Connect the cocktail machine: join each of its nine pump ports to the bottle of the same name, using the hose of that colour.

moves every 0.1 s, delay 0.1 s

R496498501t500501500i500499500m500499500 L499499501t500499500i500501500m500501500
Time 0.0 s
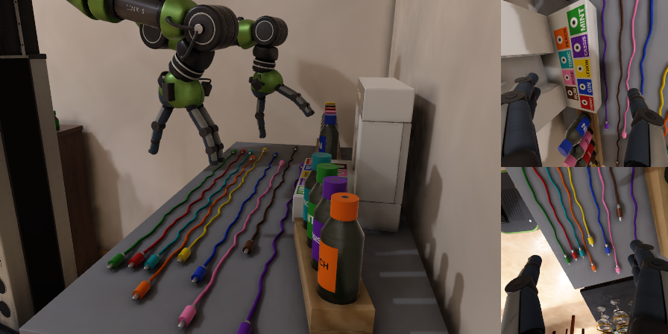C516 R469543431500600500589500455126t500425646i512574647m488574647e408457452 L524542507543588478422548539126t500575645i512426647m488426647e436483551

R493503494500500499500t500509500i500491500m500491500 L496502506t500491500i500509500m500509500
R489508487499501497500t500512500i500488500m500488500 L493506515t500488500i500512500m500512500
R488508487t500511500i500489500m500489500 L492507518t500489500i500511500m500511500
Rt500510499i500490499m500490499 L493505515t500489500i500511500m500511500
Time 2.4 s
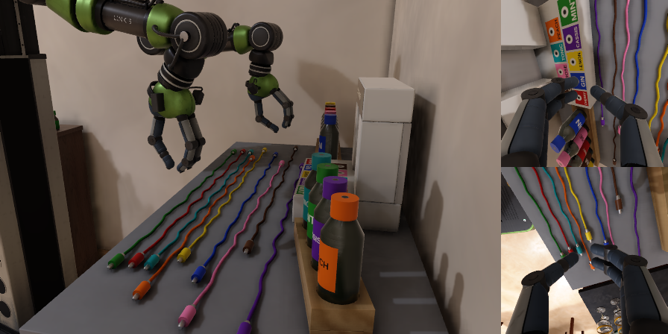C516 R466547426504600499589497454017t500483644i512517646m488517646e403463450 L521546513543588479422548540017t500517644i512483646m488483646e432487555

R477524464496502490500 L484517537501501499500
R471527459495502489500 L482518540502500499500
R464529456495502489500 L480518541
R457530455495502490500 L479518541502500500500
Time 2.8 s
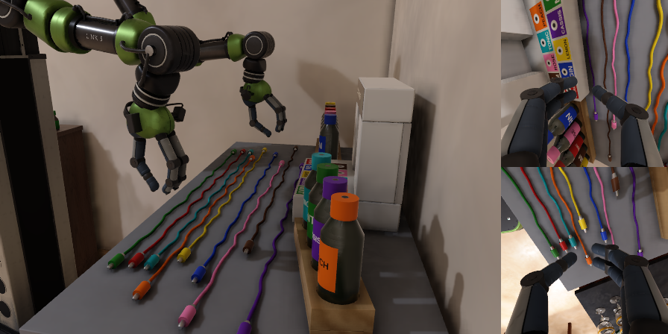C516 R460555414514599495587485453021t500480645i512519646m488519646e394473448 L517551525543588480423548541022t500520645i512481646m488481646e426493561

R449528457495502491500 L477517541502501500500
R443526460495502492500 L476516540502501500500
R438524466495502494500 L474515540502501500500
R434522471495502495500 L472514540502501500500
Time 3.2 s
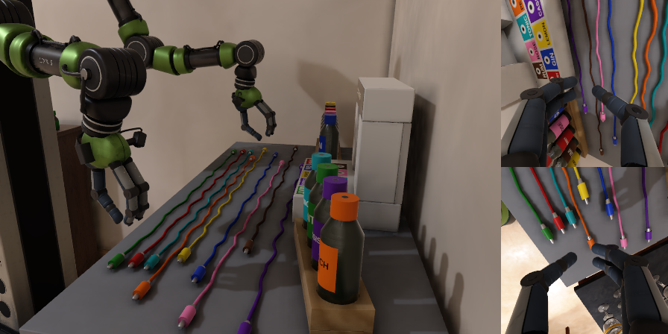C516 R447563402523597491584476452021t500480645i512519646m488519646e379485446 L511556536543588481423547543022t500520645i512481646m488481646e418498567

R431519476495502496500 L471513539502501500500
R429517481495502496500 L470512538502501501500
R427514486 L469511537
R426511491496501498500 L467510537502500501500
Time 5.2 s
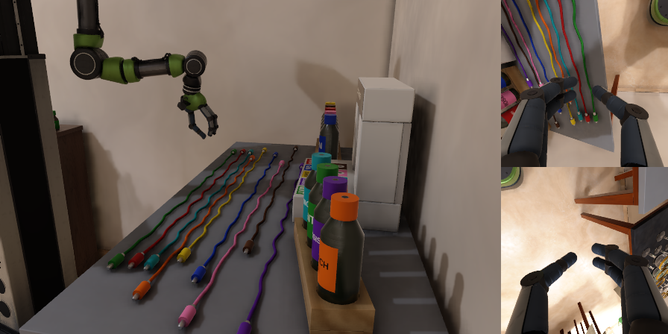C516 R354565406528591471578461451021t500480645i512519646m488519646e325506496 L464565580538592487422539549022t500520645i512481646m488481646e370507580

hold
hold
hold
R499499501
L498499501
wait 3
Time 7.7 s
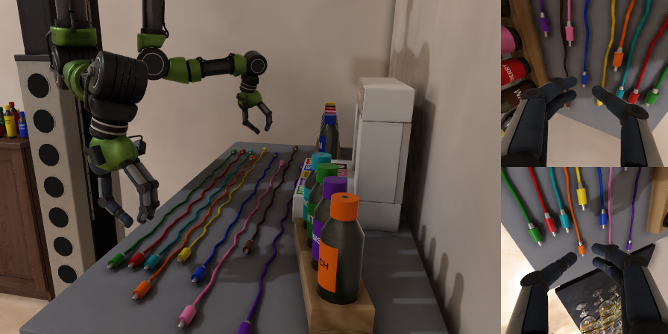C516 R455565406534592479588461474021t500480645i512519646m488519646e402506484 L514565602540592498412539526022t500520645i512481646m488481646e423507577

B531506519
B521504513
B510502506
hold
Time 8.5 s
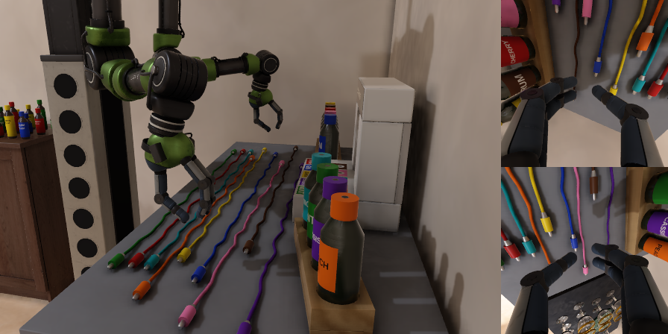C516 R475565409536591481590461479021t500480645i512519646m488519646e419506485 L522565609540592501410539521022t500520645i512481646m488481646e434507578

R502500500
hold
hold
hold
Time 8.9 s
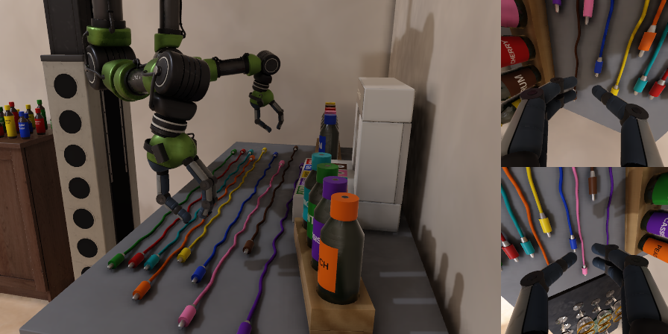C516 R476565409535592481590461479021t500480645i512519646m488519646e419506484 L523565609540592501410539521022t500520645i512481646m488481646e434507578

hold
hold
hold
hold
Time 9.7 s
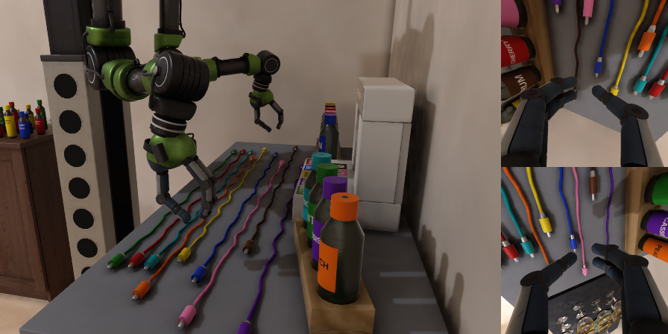C516 R476565409535592481590461479021t500480645i512519646m488519646e419506484 L523565609540592501410539521022t500520645i512481646m488481646e434507578

R502522459502500510500 L507519464501501503500
R502524454502501510500 L508521459501501504500
R502523452502501511500 L507523456501501504500
R501522452503501511500 L506522455501501504500
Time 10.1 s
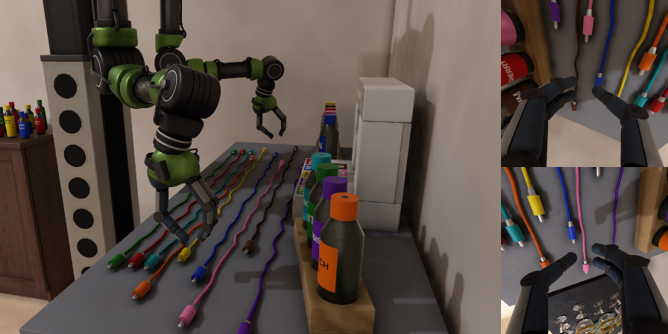C516 R476570400528594483592468479021t500480645i512519646m488519646e427507473 L525570601537593501409536522022t500520645i512481646m488481646e436507580

R500520455503500511500 L505521457501501504500
R499517459502500509500 L505518461
R499514464502500508500 L503516467500500503500
R499510472501500506500 L502512475500500502500
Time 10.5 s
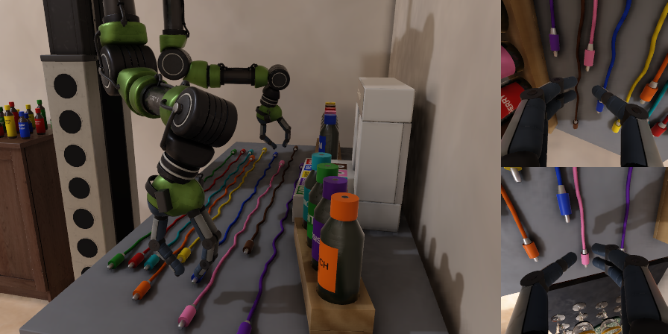C516 R477578384516598486595481477021t500480645i512519646m488519646e437506459 L527577586533594503408531523022t500520645i512481646m488481646e440507581

R499507479501500505500 L502508482
R499504488 L500505489
L500502495
R499500498
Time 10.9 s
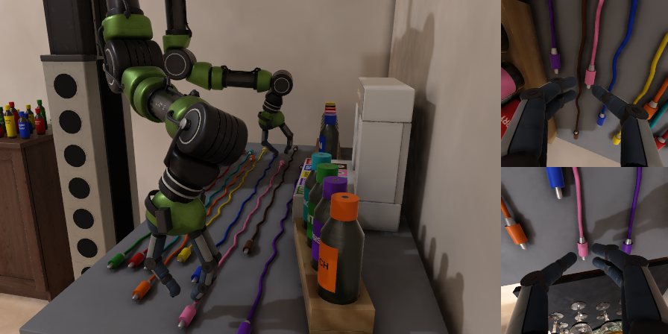C516 R477581376511599487596487477021t500480645i512519646m488519646e443504450 L528580579531595503407529523022t500520645i512481646m488481646e442507581

hold
hold
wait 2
R500506503500500502500 L498508498501501505500
R501514505501501503500 L498516495503501511500
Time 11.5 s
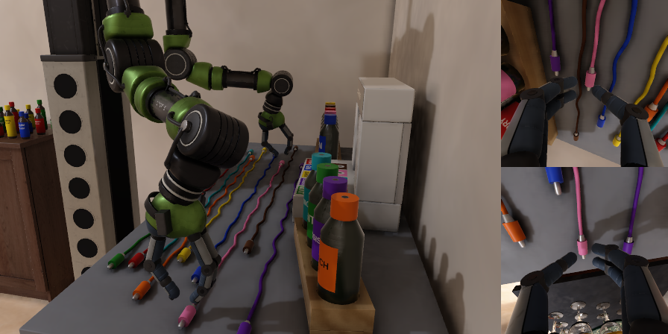C516 R477582375510599487596487477021t500480645i512519646m488519646e443503449 L528581578531595503407530523022t500520645i512481646m488481646e442507581

R501519505501501504500 L499522495505501517500
R501520503501501504500 L500523497505501520500
R501518502 L500520499504500516500
R500516501 L499516500
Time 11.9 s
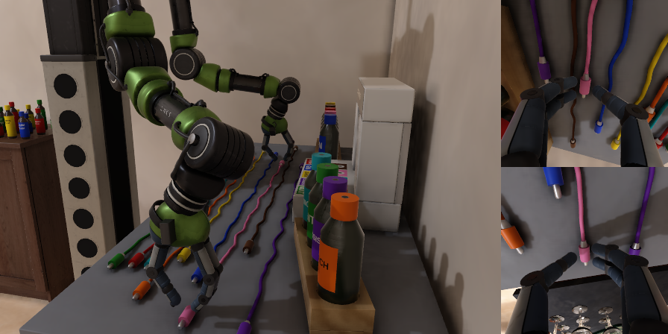C516 R477586376506599488597491476021t500480645i512519646m488519646e445503447 L528586577518598506404516525022t500520645i512481646m488481646e452507580

R499511501500500501500 L498510500501500504500
R498505501 L498506501
L499502501
hold
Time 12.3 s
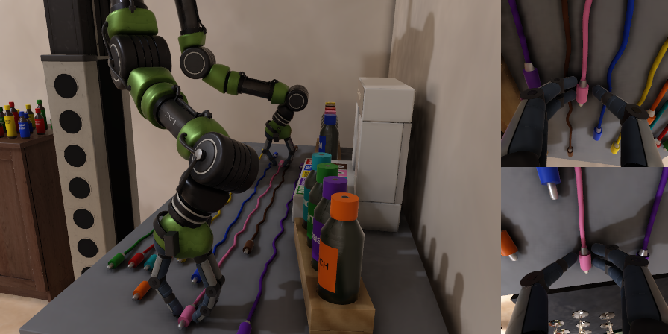C516 R477590376504599488597493476021t500481645i512519646m488519646e447502445 L527590577509599508403507525022t500519645i512481646m488481646e458506579

Rt500498501
Lt500502501
hold
Rt500503501i500495500m500495500 Lt500497501i500504500m500504500
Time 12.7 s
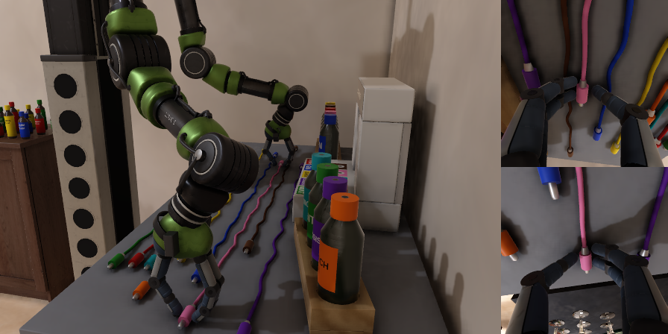C516 R477590376504599488597493476020t500481645i512519646m488519646e447502445 L527590577509599508403507525021t500519645i512481646m488481646e458506579

R499502501
Rt500504500 L500502501t500496500i500504500m500504500
Rt500505500i500495500m500495500 Lt500495500i500504500m500504500
Rt500503500i500495500m500501500 L501503500t500495500i500504500m500504500
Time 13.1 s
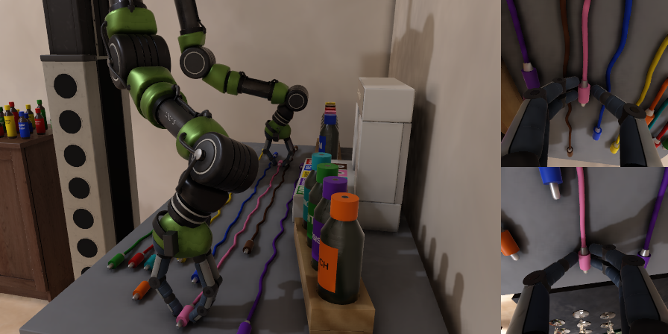C516 R477590376504599488597493476015t500483646i512515646m488515647e447502445 L527590577509599508403506525017t500518646i512484646m488484646e458506579

R501503500t500499500i500495500 Lt500500501i500504500m500499500
Rt500503499i500498499m500497499 Lt500501500i500502500m500499500
Rt500508497i500496498m500493498 Lt500495498i500502499m500504499
Rt500513495i500493496m500490496 Lt500490497i500505498m500508498
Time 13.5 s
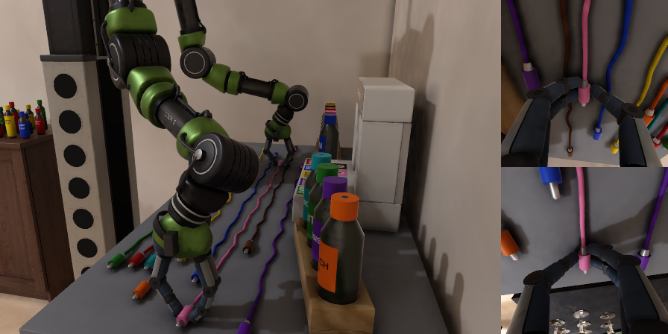C516 R477590376504599488597494476013t500483645i512512647m488515647e447502445 L527590577509599509403506525014t500516646i512487647m488484647e459506579

Ri500492497m500491497 Lt500487495i500508497m500510497
R500501501t500511496 L500501500500500498500i500508497
R500496501 L500496500499500496500
R500491502500500498500m500491497 L499490499498500493500
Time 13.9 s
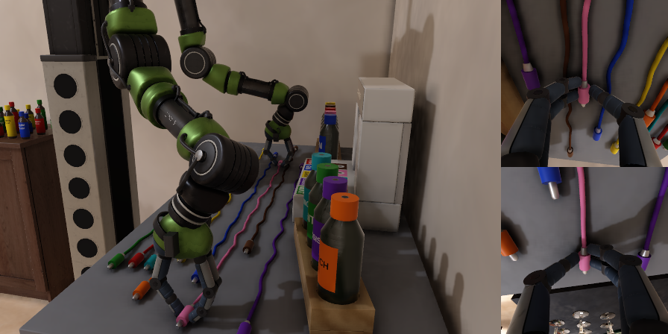C516 R477591376504599488597493476010t500485644i512512646m488514646e447502445 L527591577509599509403507525011t500514645i512487646m488485647e459506579

R499485503499500497500i500492497 L498484498497500490500m500510496
R499480505499500496500 L495479497496500487500
R499479507499500496500 L493478495496500484500
R499481509499500496500 L493479495496500485500
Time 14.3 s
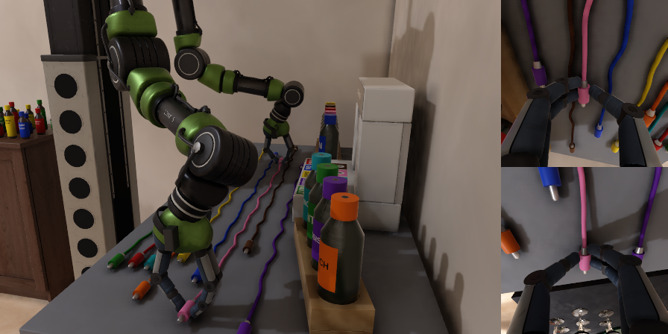C516 R477588377505599488597492476010t500486644i512512646m488514646e445503447 L528588576516599507404513525011t500514645i512487646m488485647e452507580

R500486507 L495485496497500489500
hold
hold
R500499501
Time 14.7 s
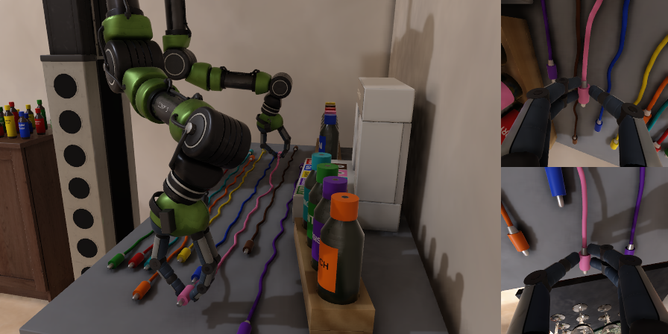C516 R477583379509599487596488476010t500486644i512512646m488514646e442504451 L526582575530595503407528524010t500514645i512487646m488485647e442507581

hold
L499500500
hold
hold
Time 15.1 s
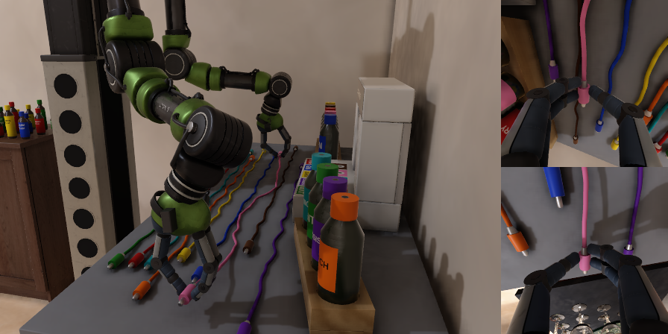C516 R477583379509599487596488476010t500486644i512512646m488514646e442504451 L526581574531595503407529524010t500514645i512487646m488485647e441507581

R501495507501500497500 L500495501498499497500
R505489517503499493500 L502487502495497494500
R509481529505498488500 L504478503491495490500
R512474539507497484500 L505470504488494487500
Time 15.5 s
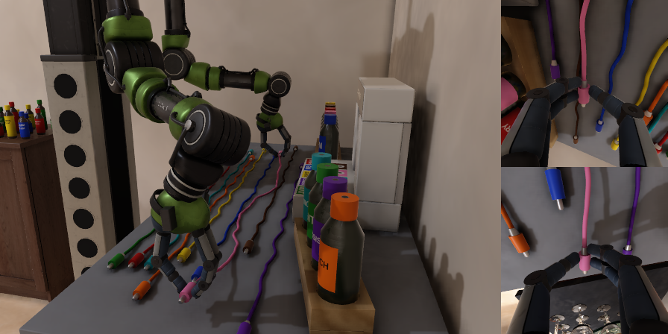C516 R478582379510599487596487476010t500486644i512512646m488514646e441505453 L526581574532595502408530524010t500514645i512487646m488485647e440507582

R514469547508496481500 L506465505486493484500
R516466553509495479500 L507461505485492483500
R517464558510495477500 L508458506484491482500
R517464562511494477500 L510456506484491482500
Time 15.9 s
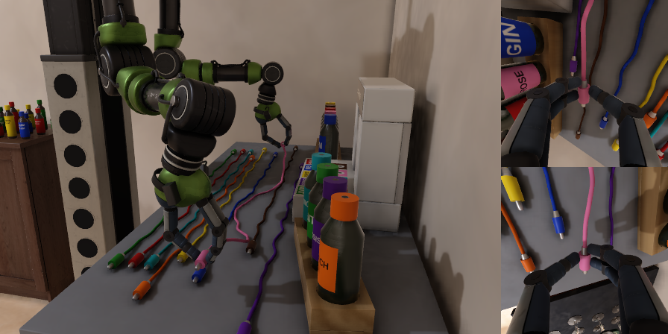C516 R482573393529596496593471478010t500486644i512512646m488514646e435507463 L529571575546588492412547511010t500514645i512487646m488485647e432507582

R517465565512493478500 L511456506484492482500
R517468567513492479500 L511457506484492483500
R517472569514492480500 L511459507485492484500
R517476570515492481500 L511460508485492486500
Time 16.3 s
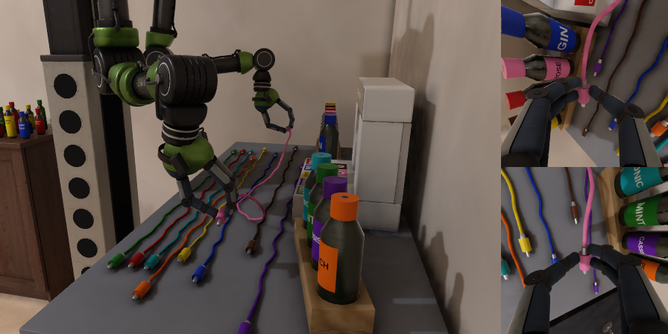C516 R488564410548588507587455479010t500486644i512512646m488514646e427507475 L532559576561578484421561497010t500514645i512487646m488485647e425506579

R517481571517491483500 L510462510486493487500
R517485572518491485500 L510464511486493488500
R517488573519490487500 L509466512486493489500
R517490574520490488500 L509468513486492490500
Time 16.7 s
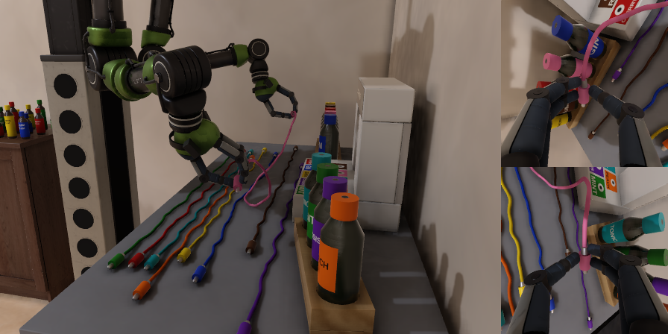C516 R494556434563573527578441477010t500486644i512512646m488514646e420506483 L536545579574564478433571479010t500514645i512487646m488485647e423505576

R517491574522489490500 L507469514486492491500
R517491574523489491500 L506471514486492492500
R517489573523489492500 L504473515486492493500
R517487573524490493500 L504476515486492493500
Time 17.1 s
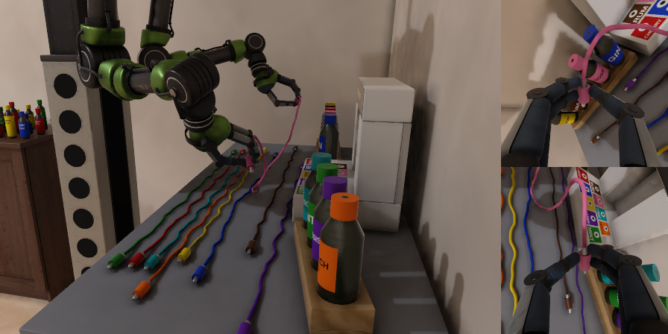C516 R499553455566560545574438473010t500486644i512512646m488514646e414505486 L539537582581554476441573465010t500514645i512487646m488485647e423505574

R517486572524491493500 L503479515486491494500
R517484571524493493500 L503482515486490495500
R516483568524496493500 L504484513485490495500
R516483564524500493500 L505487511485490496500
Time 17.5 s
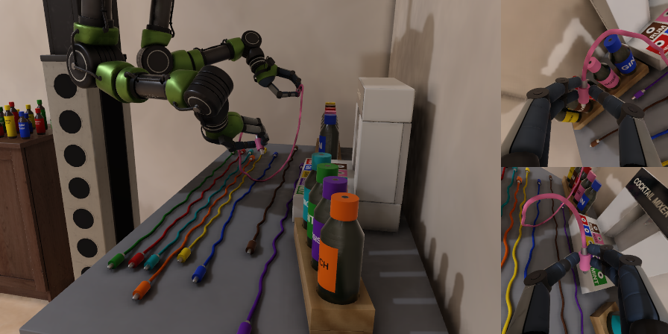C516 R505548480564538566572440465010t500486644i512512646m488514646e410505484 L540529587587544477451569447011t500514645i512487646m488485647e424505571

R516486557523504494500 L508491508484490495500
R518489549522509494500 L510494504484490495500
R521495539521513495500 L514497500484490494500
R525500531519517496500 L516499495484490493500
